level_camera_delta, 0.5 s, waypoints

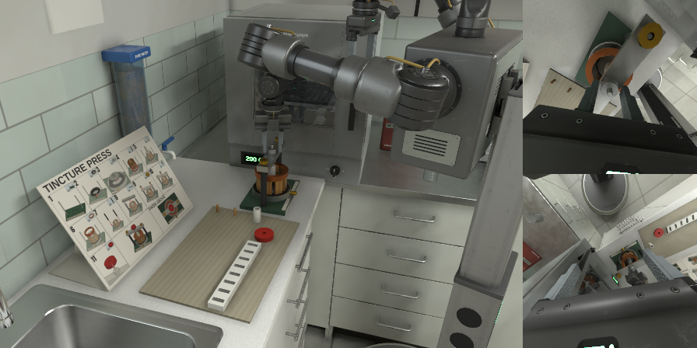R 270 264 1187, 0 100 0, -60 0 -80, 110. L 34 560 1265, 0 100 0, 100 0 5, 37. Base. Camera 1650, 0 46 89, 100 0 0

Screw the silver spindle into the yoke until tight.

R500500500 L499501500500366500500 B500500500
